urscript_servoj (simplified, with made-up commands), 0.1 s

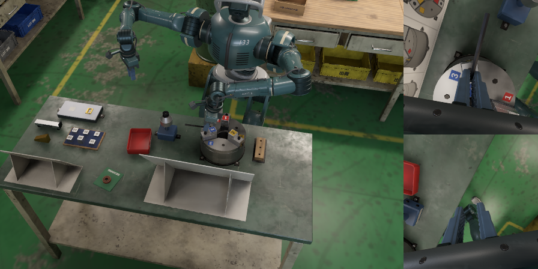R joints 127 85 -114 118 -82 99 67, 351 -391 206, 1 0 -100, -56 -83 -1, 22. L joints 110 27 -108 99 107 -67 1, 463 47 175, 7 -19 -98, -92 -40 1, 5. Torso joints 386. Base. Camera 1416 486 1326, -59 -29 -75, -44 90 1
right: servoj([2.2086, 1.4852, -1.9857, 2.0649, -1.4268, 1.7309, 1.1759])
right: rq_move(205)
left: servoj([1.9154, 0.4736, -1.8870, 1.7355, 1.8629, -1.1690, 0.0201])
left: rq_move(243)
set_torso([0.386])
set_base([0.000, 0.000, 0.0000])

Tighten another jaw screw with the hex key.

right: servoj([2.2079, 1.4857, -1.9865, 2.0651, -1.4280, 1.7295, 1.1753])
left: servoj([1.9225, 0.4265, -1.8987, 1.7021, 1.8784, -1.2151, 0.0616])
left: rq_move(255)
set_base([0.000, 0.000, 0.0001])
